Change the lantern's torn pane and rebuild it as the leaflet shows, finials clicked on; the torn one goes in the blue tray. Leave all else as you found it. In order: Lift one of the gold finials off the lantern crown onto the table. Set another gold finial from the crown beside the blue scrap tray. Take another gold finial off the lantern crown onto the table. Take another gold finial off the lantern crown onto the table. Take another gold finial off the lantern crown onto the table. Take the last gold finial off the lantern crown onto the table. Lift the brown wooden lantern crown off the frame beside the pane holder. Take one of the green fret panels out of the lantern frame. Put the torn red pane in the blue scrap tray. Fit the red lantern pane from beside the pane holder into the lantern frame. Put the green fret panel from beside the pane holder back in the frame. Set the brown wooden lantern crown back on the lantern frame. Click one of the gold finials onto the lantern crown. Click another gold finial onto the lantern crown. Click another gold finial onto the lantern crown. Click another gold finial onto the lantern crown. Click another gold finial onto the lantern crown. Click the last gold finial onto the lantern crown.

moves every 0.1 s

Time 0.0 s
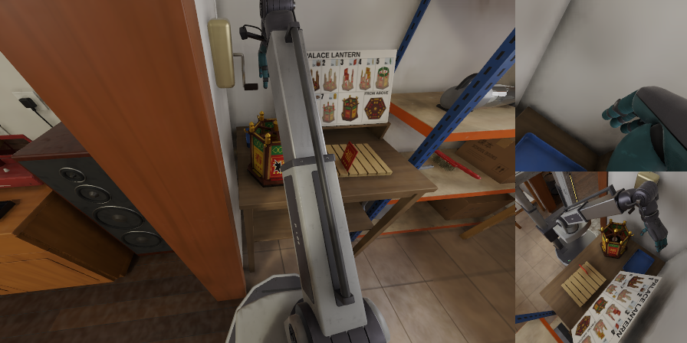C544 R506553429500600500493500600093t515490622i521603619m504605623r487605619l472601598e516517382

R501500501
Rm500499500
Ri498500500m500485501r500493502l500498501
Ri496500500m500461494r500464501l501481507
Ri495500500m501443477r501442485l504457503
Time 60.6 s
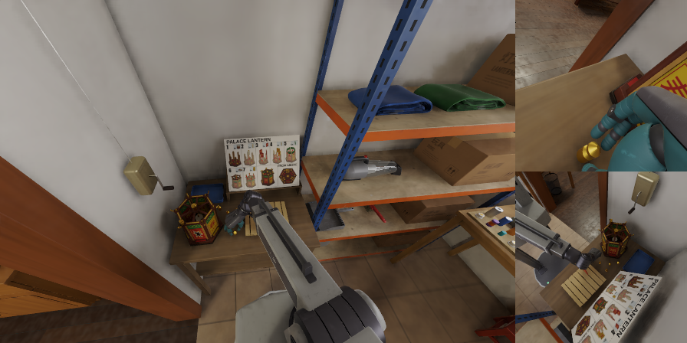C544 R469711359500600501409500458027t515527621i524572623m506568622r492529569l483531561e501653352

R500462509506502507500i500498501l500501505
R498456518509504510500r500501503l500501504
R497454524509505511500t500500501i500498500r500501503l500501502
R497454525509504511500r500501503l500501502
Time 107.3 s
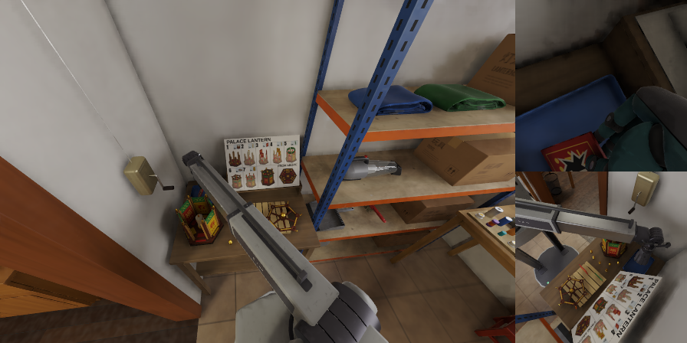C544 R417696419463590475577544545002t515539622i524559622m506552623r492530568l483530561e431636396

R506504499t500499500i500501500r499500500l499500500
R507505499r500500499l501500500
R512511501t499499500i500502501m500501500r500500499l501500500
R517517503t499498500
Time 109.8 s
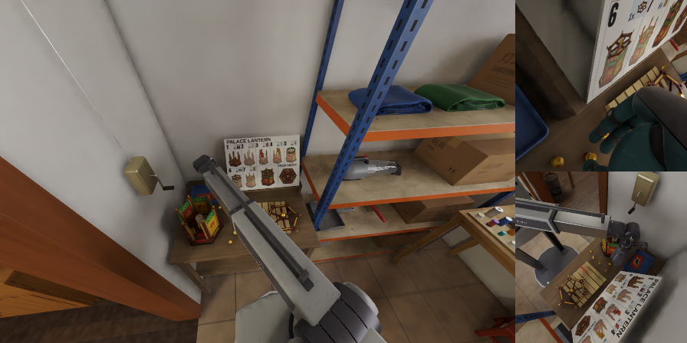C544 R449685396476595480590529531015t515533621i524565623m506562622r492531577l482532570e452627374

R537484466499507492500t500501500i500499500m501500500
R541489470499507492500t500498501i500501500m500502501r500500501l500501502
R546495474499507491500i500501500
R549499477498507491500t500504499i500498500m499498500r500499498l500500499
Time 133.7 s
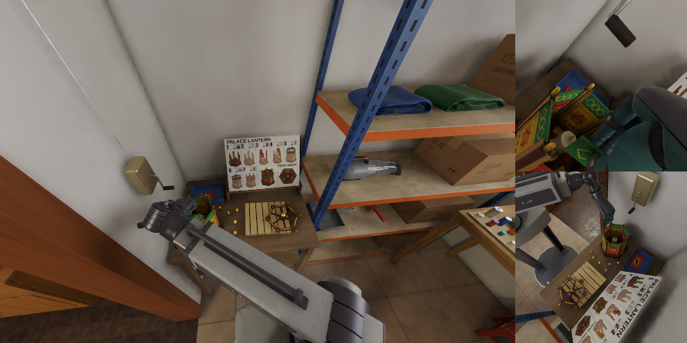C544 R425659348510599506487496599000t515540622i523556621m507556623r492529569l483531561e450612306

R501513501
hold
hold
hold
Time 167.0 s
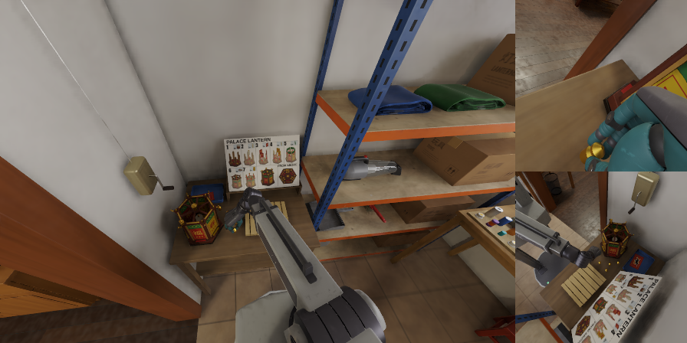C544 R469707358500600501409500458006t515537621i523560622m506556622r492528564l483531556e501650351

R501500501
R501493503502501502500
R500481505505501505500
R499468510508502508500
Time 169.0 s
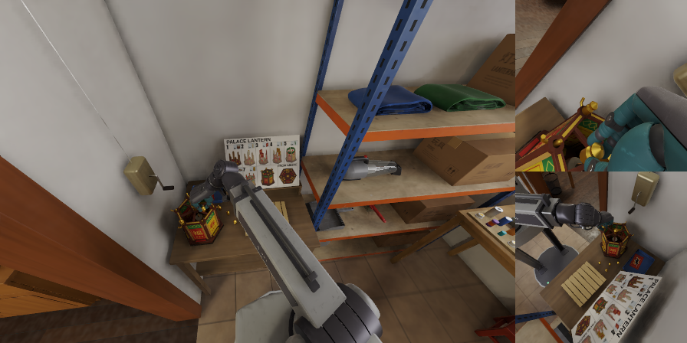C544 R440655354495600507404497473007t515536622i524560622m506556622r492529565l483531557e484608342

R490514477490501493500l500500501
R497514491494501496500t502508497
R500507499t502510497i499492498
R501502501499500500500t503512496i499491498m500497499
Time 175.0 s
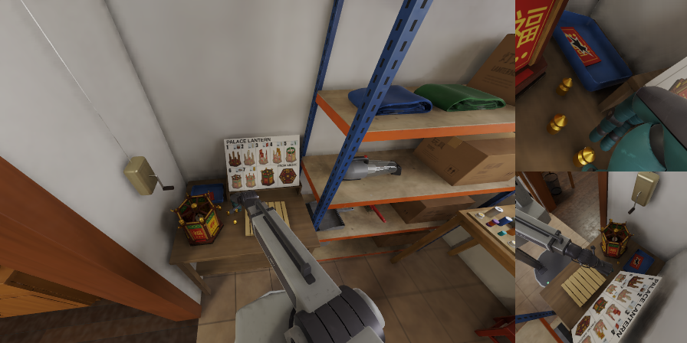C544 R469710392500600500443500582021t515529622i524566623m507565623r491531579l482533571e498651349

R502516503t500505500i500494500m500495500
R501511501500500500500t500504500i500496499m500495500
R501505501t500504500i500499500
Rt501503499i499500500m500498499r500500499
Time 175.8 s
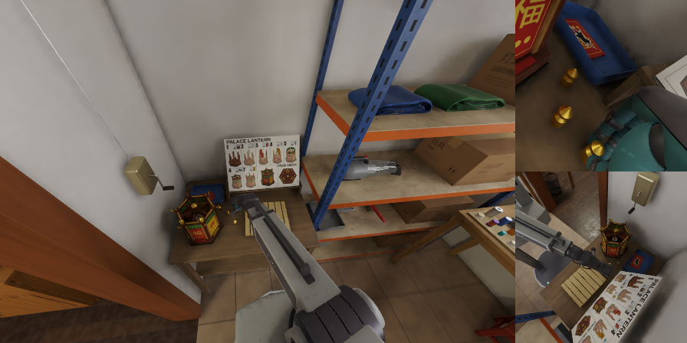C544 R469714392501600500443500582004t514539620i524562623m505554620r491530575l483531566e497655350

R501497501i498487496m500496499r500499496l502500496
R501493501r500499496l501499496
R501486500t503515494i498487496r500499496l500499496
R501481500r500499496l500499496
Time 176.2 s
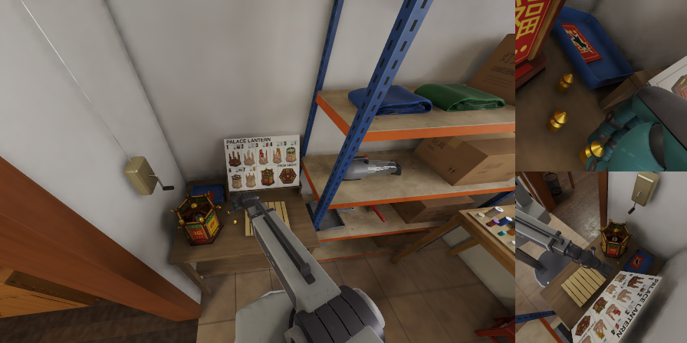C544 R469710392501600500443500582004t514538621i524561622m506553620r491529571l483531561e497653350

R501486500r500499496
R501494501r500499496l501500497
Rr500500496
hold
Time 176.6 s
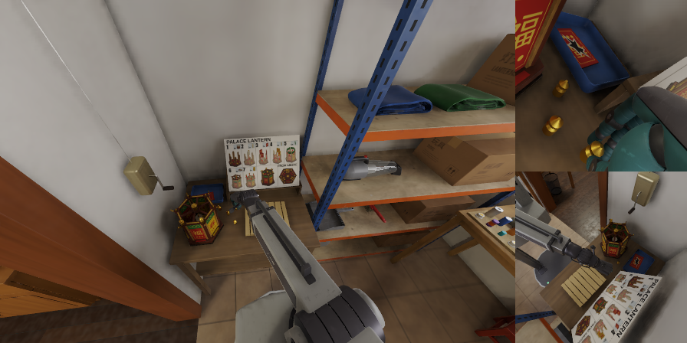C544 R469708392501600500443500582004t514538621i524561622m506553620r492528567l484530557e498650349

R500498501500501500500r500500497
R498488500500504500500
R496476498500508500500
R490465495500512500500
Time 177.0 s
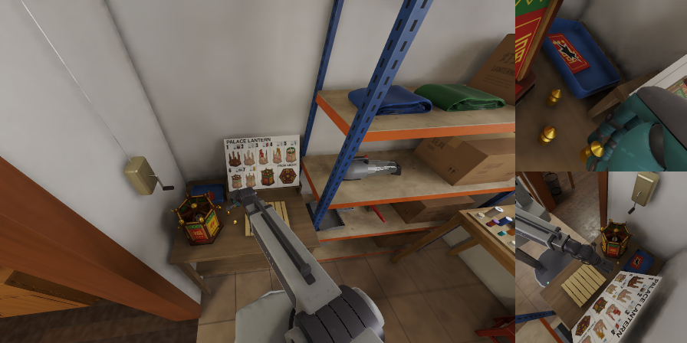C544 R467701391501600500450500587004t514538621i524561622m506553620r492528566l484531557e496646348

R483457493500515500500
R479454492500517500500
R478453491500517501500
R479454491500517501500
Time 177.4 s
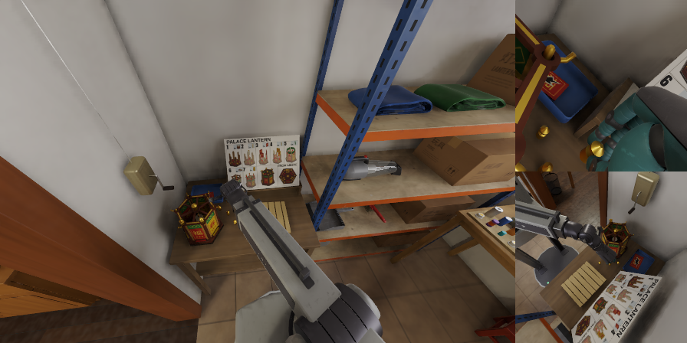C544 R458681387500600501473499596004t514538621i524561622m506553620r492528566l484531557e485630342

R479454491499517500500
R478455491499517500500
R478455491500517500500
R480459487500517500500t504514494i497487496r500501497
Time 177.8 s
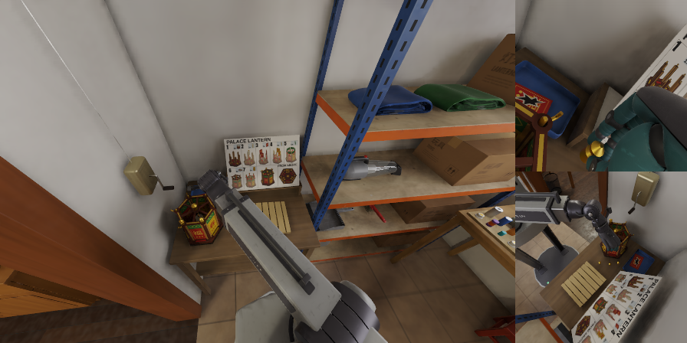C544 R450664384500600501495499600004t514538621i524561622m506553620r492528566l484531557e472615337

R483466481499517500500
R491481470499516500500
R498497463499514500500m500499500
R501511471499512500500
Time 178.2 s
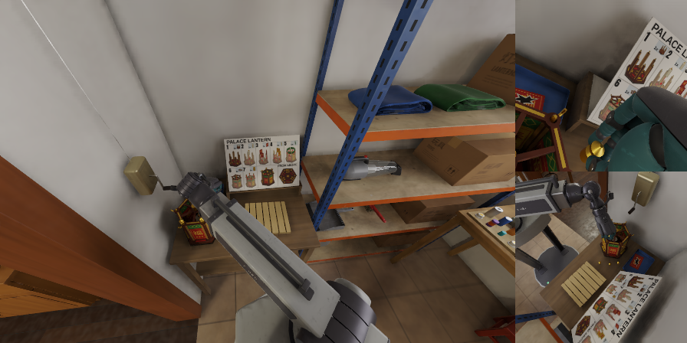C544 R446655372499600501519499598004t514538621i523561622m506552620r492529565l484531556e463607327

R501518486499508499500
R501514496499504499500
R501506500
hold
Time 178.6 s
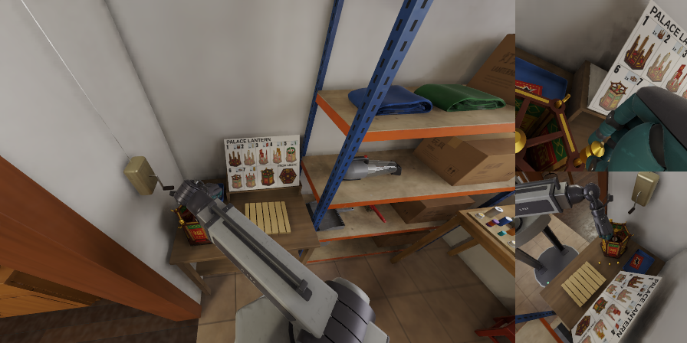C544 R446660368500600501527499596004t514538621i523561622m506553620r492529565l484531556e461611324

hold
R502505500500500501500t504517493i498485495m500498499l500500501
R503509500501500502500t505522490i498481494m500494497
R502510500t505523489i497481494
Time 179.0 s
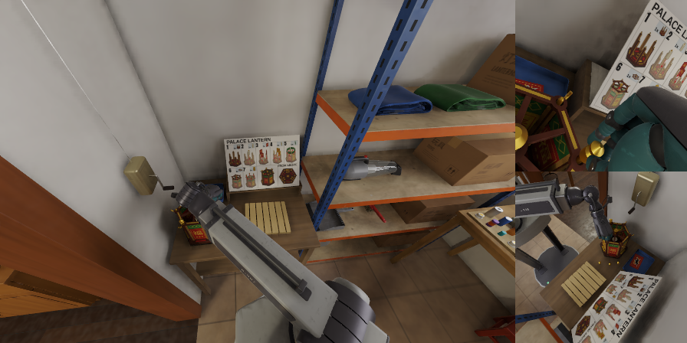C544 R446662367499600501526499596002t514539621i525561623m506551620r492529565l483531556e462613323

R501508501t505524489i496481493
R501508501i496483494m500496499
R501508501t505519492i498484495m500500501
R501508501t504513495i498486496m500502501
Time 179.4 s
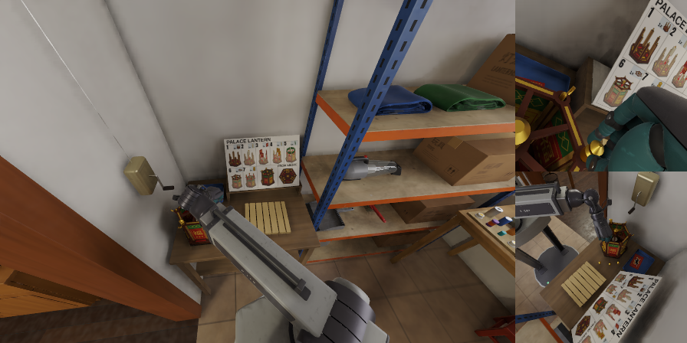C544 R446666367499600501526499596001t515539621i525561623m506550620r492529565l483531556e462616323

R500509501t504515494i497484495m500501501
R500508501
R500508501i497485496
R499509501t504514495i496486496m500502502
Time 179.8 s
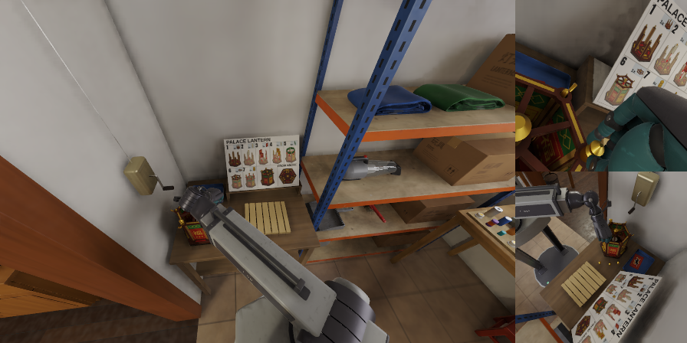C544 R446667368499600502526498596001t514539621i525561623m506549619r492529565l483531556e462618323

Rt503515493i497489497m500499499
Rt503514494i497490497
Ri498491497m501500500
R499505500t503516494i497489497m500499500
R499501501t504518492i497487496m500497499
R499499501t504523489i497484495m499494497
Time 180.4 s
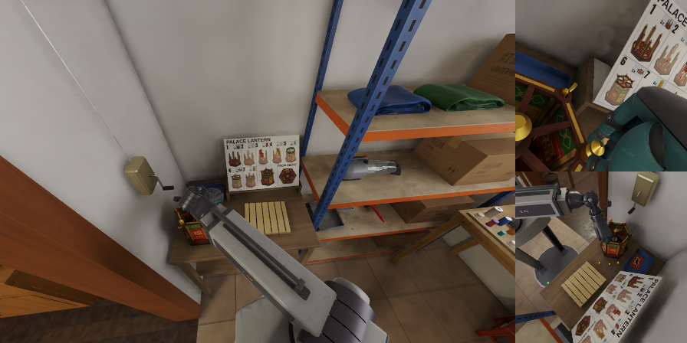C544 R446667368499600502526499596001t514539621i524562623m506550619r492529565l483531556e462618323

R499497501i497483495
Ri497484495
Rt505522489i497485495
Rt505519491i497487496m501497499
Rt505517493i497488497m501499500
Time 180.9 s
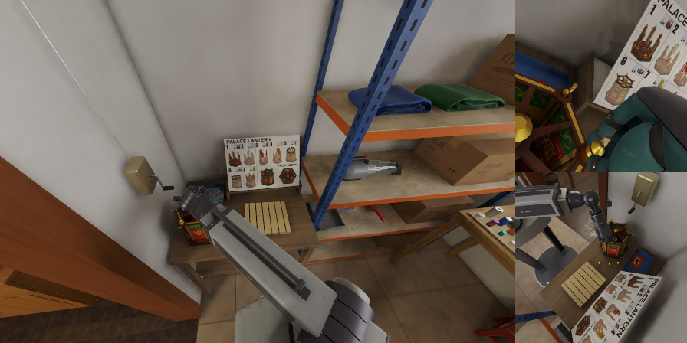C544 R446667367499600501527499596000t513540621i525561623m505549619r492529565l483531556e462617323

Rt503513495i498490498
Rt501504498i500496499m500499499r500500499l500500501
R499499501t499500500i501500500m500500499r500500501l501500500
Rt500500499m499500500r499500500l501500500
Rt500499500i500501500m499501500r500500499l501500500
R500497501m499501500r500500499l499500500
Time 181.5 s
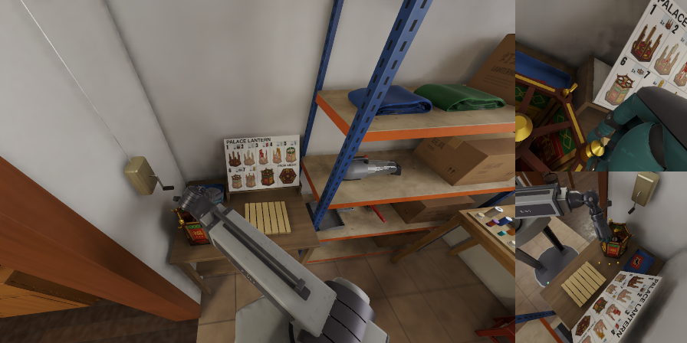C544 R446667367499600501527499596004t513538621i526563623m505550620r492529565l484531556e462617323

R500494501t500497500i499503500m500503500
R500484502500499500500t501491500i500510500m500512501r500500503l500500505
R501476503500496500500t501489500i499508499m500517501r500501506l500500505
R505475510500490500500t501492501i499507500m502518502l500501510
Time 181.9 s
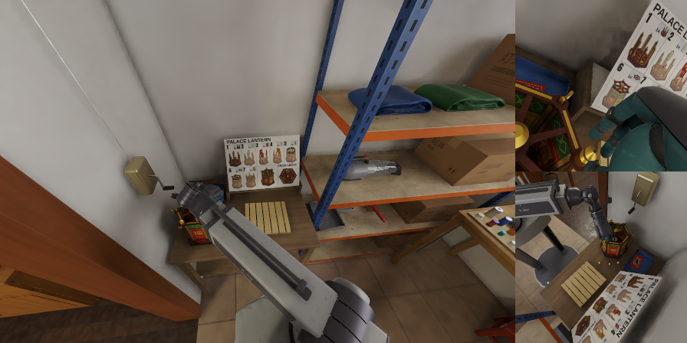C544 R446661368499600501524499597021t514530621i525571623m504561621r492529568l483530559e463612323

R510482518500485500500t501496501i499502500m502509502l500501505
R514493525500482500500i499499500m501502501r499501503l500500506
R516503528500481500500i499497500r499501503l500500505
R514516525500481500500i500497500r499501503
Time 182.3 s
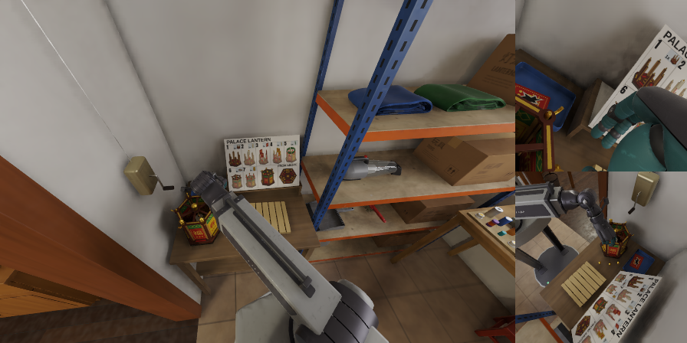C544 R451657377499600500499500600030t514526622i524572623m506570622r492530574l482531566e473609331

R510526519500482500500i500497500r500501503
R508533514501482500500r500501503l500501502
R506535511501481500500
R505536508500481500500l500501502
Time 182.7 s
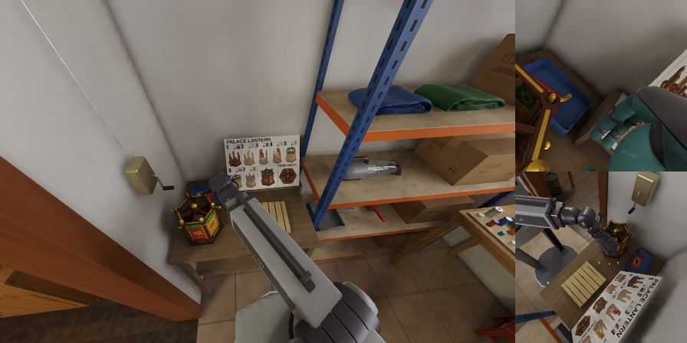C544 R454670383500600500472500596028t515526622i524569623m506569622r491531578l482531569e481619337

R504537506500482500500
R504537506500482500500
R503536505500481501500
R503536505500481501500
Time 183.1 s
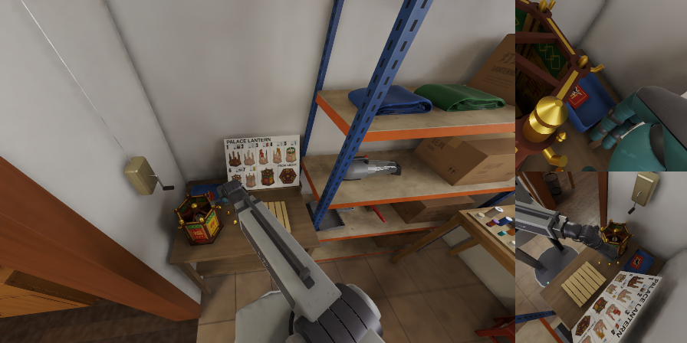C544 R455685385500600500447500585028t515526622i524569623m506569622r491532578l482532570e487632343

R503536505500482500500
R503536505500482500500
R503534505500483500500
R503530504500484500500
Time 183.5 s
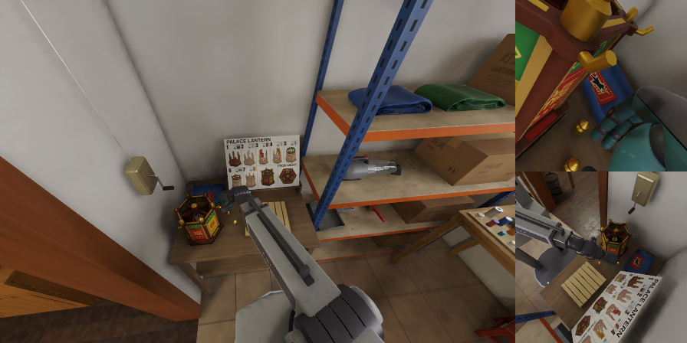C544 R456699387500600500429500570028t514526622i524569623m506569622r491532578l482532570e491644349

R503526502500487500500
R502516501500492500500
R501505501
hold
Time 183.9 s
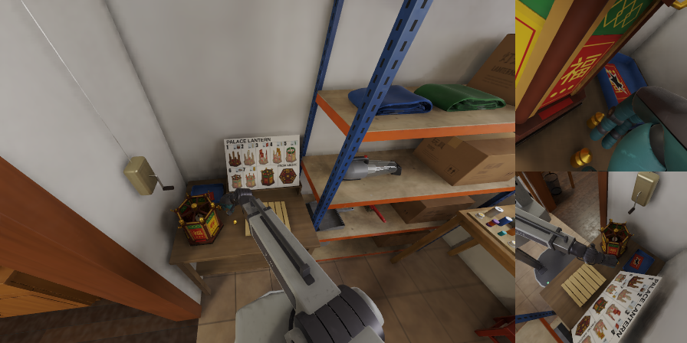C544 R457708387500600501418500558028t514526622i524569623m506569622r491532578l482532570e492650353

hold
R501509501499500500500t501504500i500496500m500498501
R501517502t501508500i500493500m500494501
R500516502t500506500m500491501
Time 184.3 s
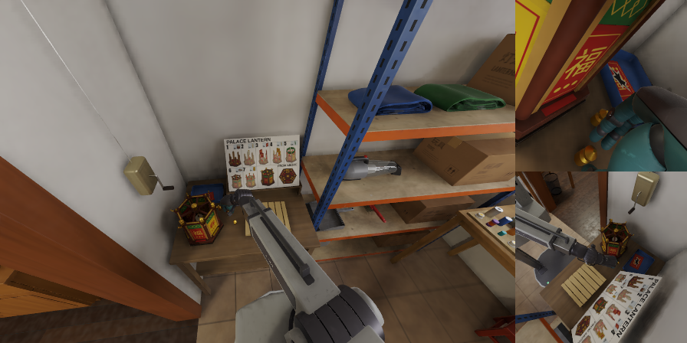C544 R457712387500600500418500558022t515529622i524566623m506567623r491532578l482532570e492653354

R500510501t500505500i500494499m500494500
R501505501t500505499i500495499m500494499
Rt500505498i500498499m500498498r500500499
Rt501511496i499496499m500495498r500499496l501500497
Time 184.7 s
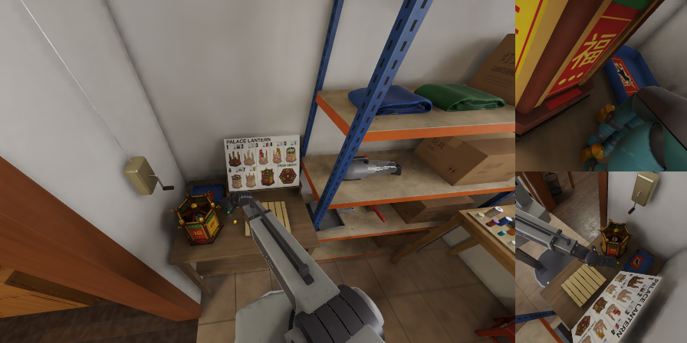C544 R457714388500600500418500558010t515535622i524561622m506559622r491532578l482532570e492656354

R501500500t502512495i499494498m500495497l502499496
Ri498493498r500499496
Ri498492498r500499496l502500496
R501497501t502509497m500497499r500499496l502500496
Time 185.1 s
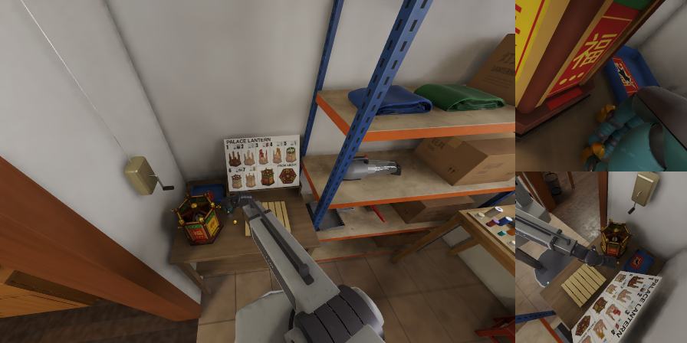C544 R457714387500600500418500558007t515537621i523561622m506557621r492531574l483531566e492656354

R501493501r500499496l501500496
R501485501r500499496l501499496
R501480501
R501486501r500499496l500500497
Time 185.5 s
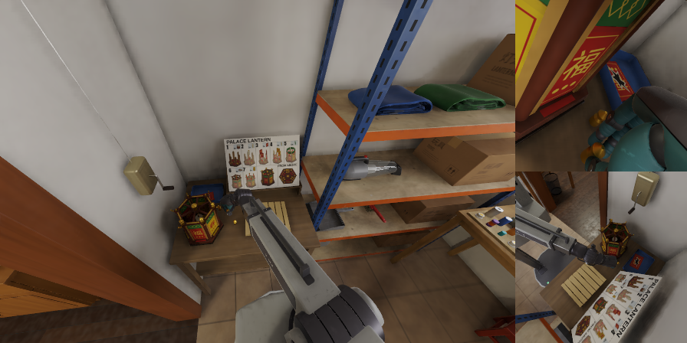C544 R457709388500600500418500558007t515537621i523560622m506557621r492529570l484530560e492651353

hold
Rr500499496
Rr500500496l500501498
R501497500
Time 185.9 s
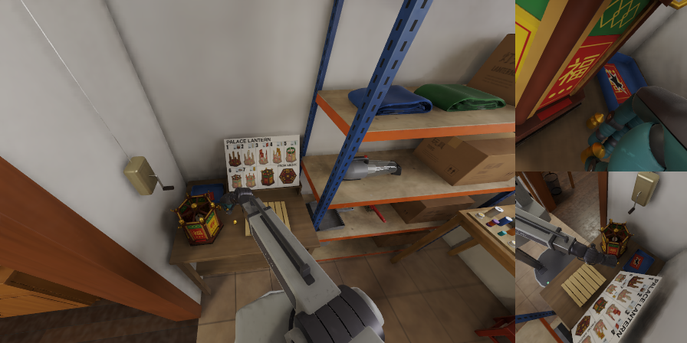C544 R457708388500600500418500558007t515537621i523560622m506557621r492528566l483531557e492650353

R500486500
R499472501r500500497
R497459500
R494449500t502511496i499492498m500497499
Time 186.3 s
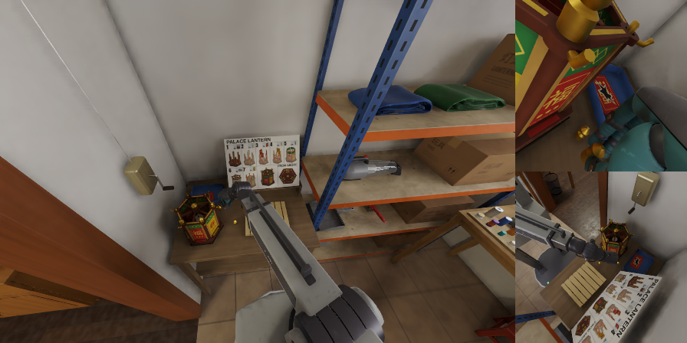C544 R455694387500600500419500558007t515537621i523560622m506557621r492529564l483531556e491641353

R493446500
R493445499t502513495i499491497m500496498
R492445499t502515494i498490497m500495498
R490446499
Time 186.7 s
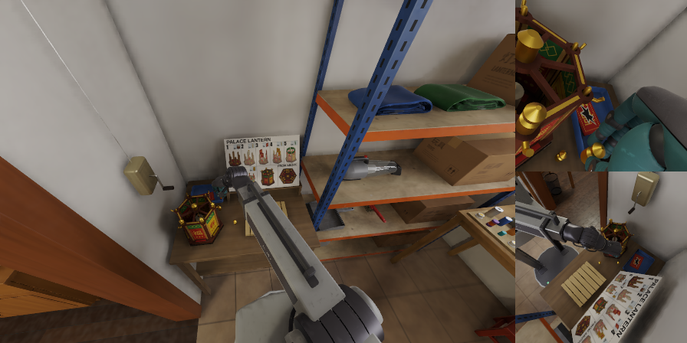C544 R452671387500600500419500558006t515537621i523560622m506556621r492529564l483531556e489622352

R485448499
R478452498i499490497
R466470496
R460490496
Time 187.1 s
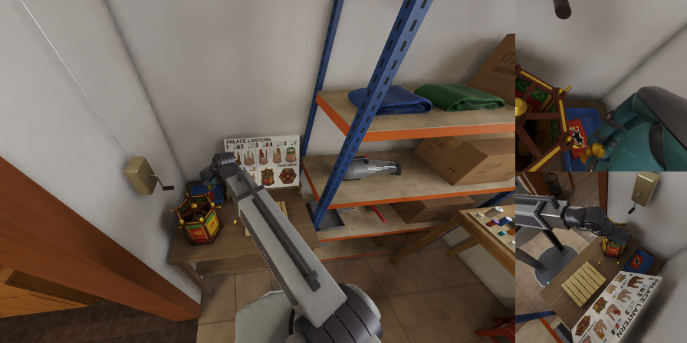C544 R440655385501600500419501558006t515537621i524559622m506556621r492529564l483531556e480607352

R469508497t502513495i498492498m499496498
R486518499t503515495i498491498m499495498
R497514500t503515494i498490497
Rt503513495
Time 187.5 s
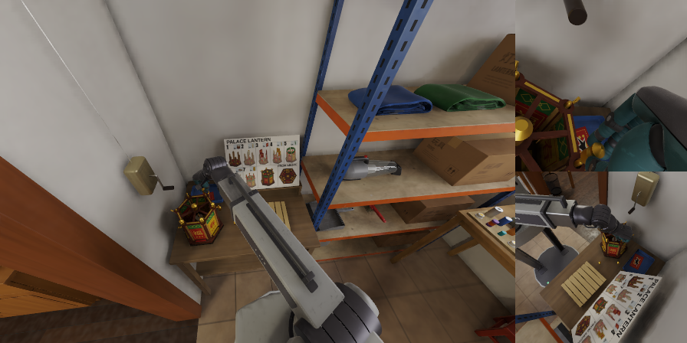C544 R434660384501600500419501558005t515537621i524559622m505555621r492529564l483531556e473611351

Rt502509497i498494498m500499499
Rt502508498i498493498m501499500
R501501502t503511496i498491497m500497499l501500501
R502504503500500501500t503517493i498488497m500494498
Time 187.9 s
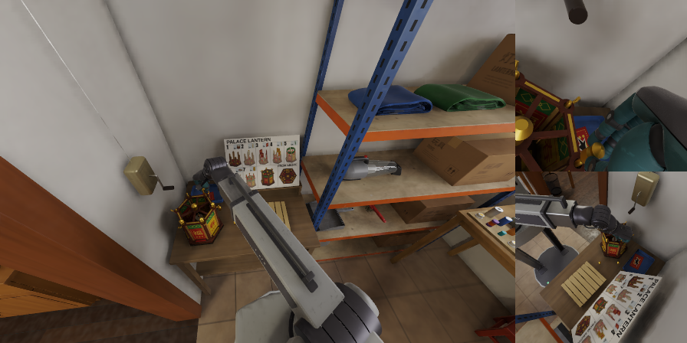C544 R434660385500600500419500558006t515537622i524560622m506555621r492529564l483531556e473611351

R502508504499500501500t503518492i498487496m500494497
R502509503499500501500
R501509502
R501508501t503517493i497489497
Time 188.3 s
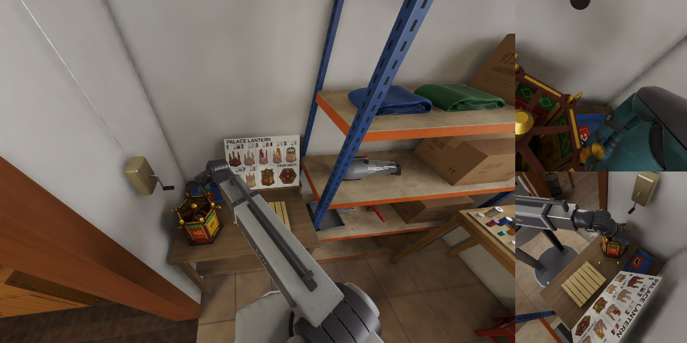C544 R434664385499600499419500558005t515537621i525559622m506555621r492529564l483531556e474614352

R501508501
R501508501
R501508501t503516494m499496498
R501507500t503515494i498490497
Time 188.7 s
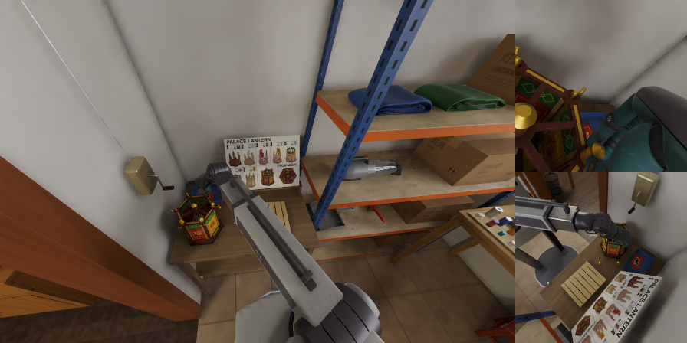C544 R434667386499600499419500558005t515537622i524559622m506555621r492529564l483531556e474617353

R501507500m500497499
Rt504516494i498489497m500496499
R501507501t505518492i497488496m500495498
R501507501t505520491i497487496m500494497
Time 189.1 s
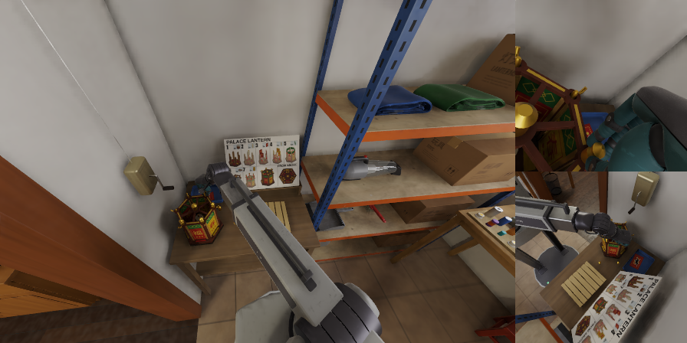C544 R434667386499600499419499558004t515537621i524559622m506554621r492529564l483531556e473618353

Rt505519492
R501504501t505520491i497485495
R501501500t503522490i497488497m500493497
R501498500
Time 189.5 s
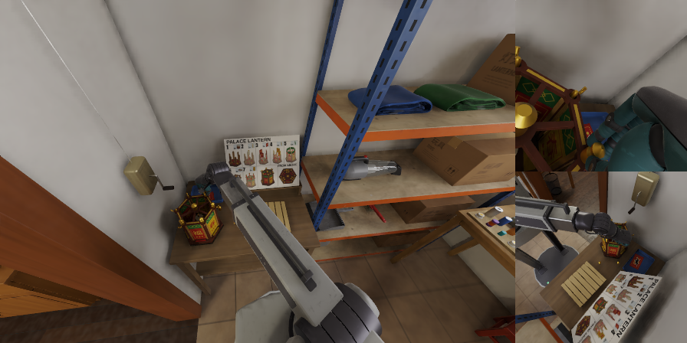C544 R434667386499600499419500558004t515537621i524559622m506555621r492529564l483531556e474617353

R501496500t503521490
Rt503518492i498490497m499494497
Rt503519492
Rt503520491
hold
Rt503515494i499492498m500495498r500500499
Rt501505498i500497499m500498499r500500499
R501498501t500499500i500501500m500501500r499500500l499500500
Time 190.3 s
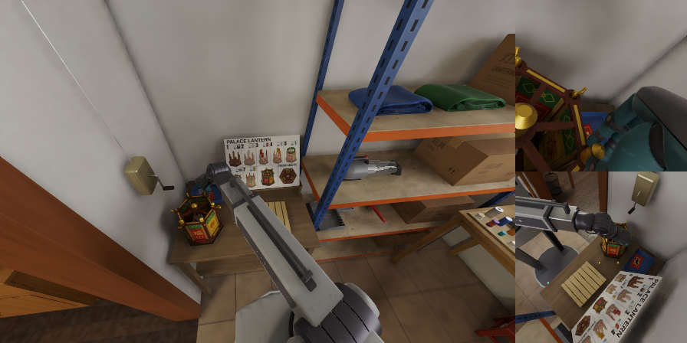C544 R434667385499600499419500558006t514536622i524560622m505555621r492529564l483531556e474617352

Rr499500500l500500499
R501498500t500499500i499501500m500501500r500500499l501500500
R501497500m500501500r501500500l501500500
R501493500t500498499i500502500m500503499
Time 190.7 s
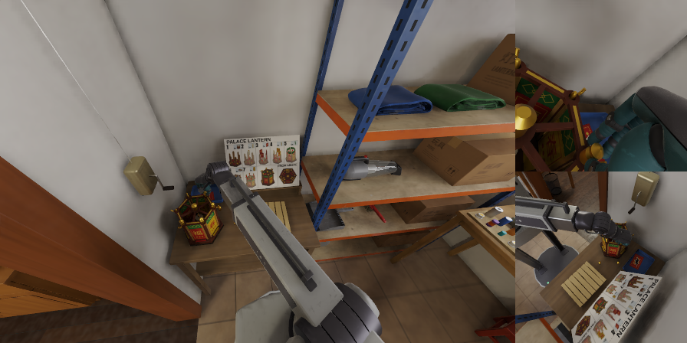C544 R434666385499600499419500558010t514535622i524562623m505557622r492528564l483531555e474616352

R501483500t501493500i500508501m500508500r500500503l500500502
R504472500500499500500t501490500i500512500m501512500l500500509
R516465498t501493501i500506500m501510501r499501509l499500511
R529462496500498500500t500497500i500500499m501505501r499501506l500500506
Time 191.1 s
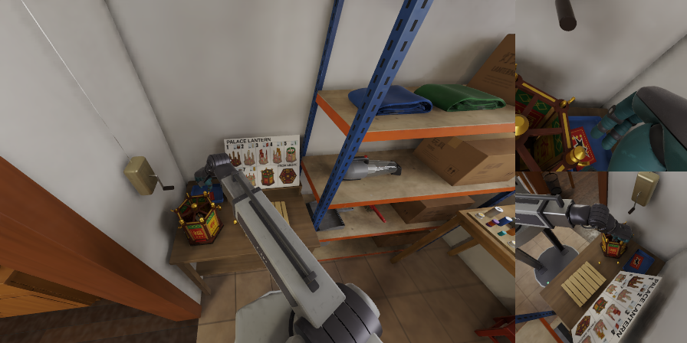C544 R438654385499600499418500557030t515526622i524571623m506569622r492529571l482531564e476608352

R537461494500497500500r499501504l500500505
R539463494500497500500i500498500m500499500r500501503l500500504
R540466496m500499500r500501503
R535475499499498499500r500501503l500501502
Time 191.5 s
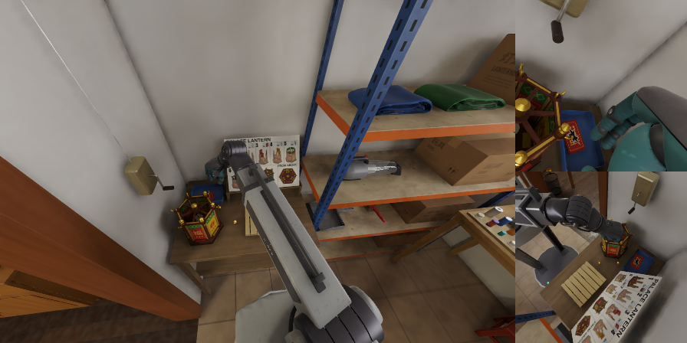C544 R452640382499600500416499555028t515526622i524569623m506569623r492530575l482531568e490595349

R518504505499497499500l501501502
R501535510500497499500r500501502
R492552513500497500500l500501502
R490553512500498500500
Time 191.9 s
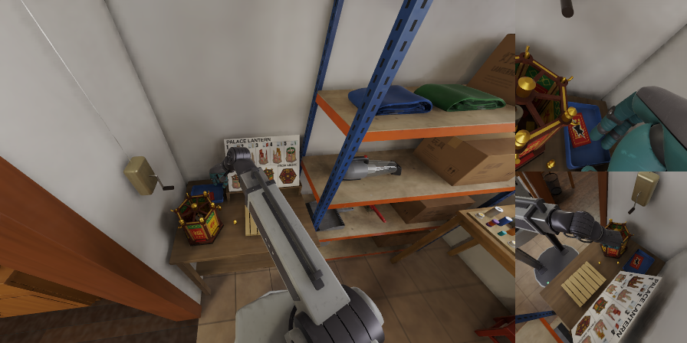C544 R455650385500600499414500551028t515526622i524569623m506569623r492531578l482532570e492603352

R491552512500498500500
R490553512500498500500
R490552512501498500500
R490552511501497500500
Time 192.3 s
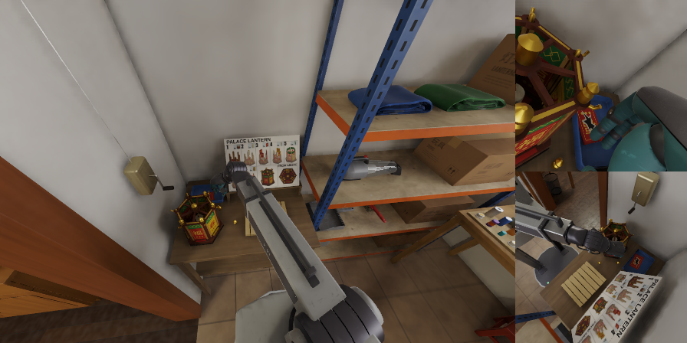C544 R450675390500600499412500548028t515526622i524569623m506569623r492531578l482532570e488621358

R490552510
R490552511500498500500
R490551511501498500500
R491549510501498500500
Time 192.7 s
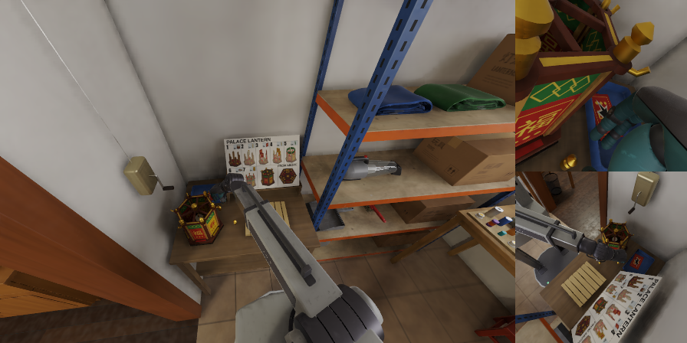C544 R445695394500600499411501545028t515526622i524569623m506569623r492531578l482532570e483640363

R494540507500498500500
R497530504
R500516502
hold
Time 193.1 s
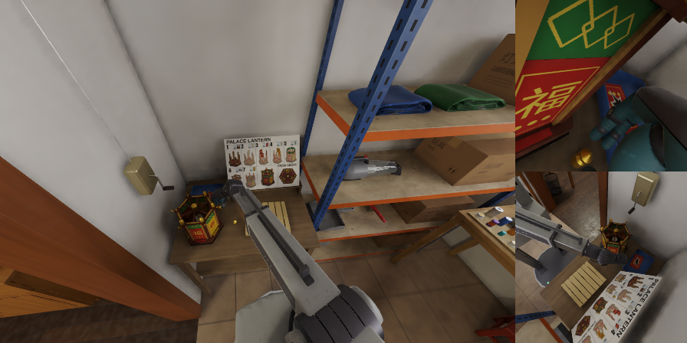C544 R444708395500600499410501543028t515526622i524569623m506569623r492531578l482532570e481651366

hold
hold
R500509502501499501500t500501500i500498500m500499500
R500517502t500505500i500495500m500495500
R500516502t500508500i500492499m500492500
